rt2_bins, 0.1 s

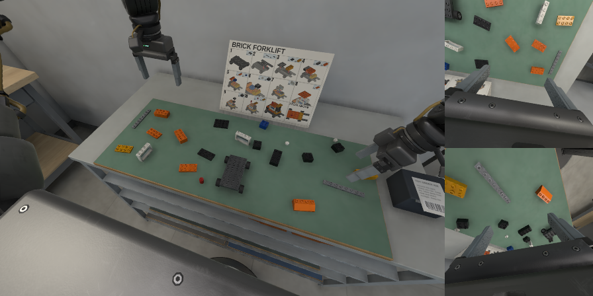R 499 -236 167, -2 37 -93, -91 37 17, 110. L 564 387 268, 0 0 -100, 0 100 0, 110. Base. Head 19 52. Camera 122 25 583, 59 20 -78, 33 -94 0

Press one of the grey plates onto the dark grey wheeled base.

0 129 127 125 117 125 138 0 128 128 128 128 128 128 0 128 128 128 128 128
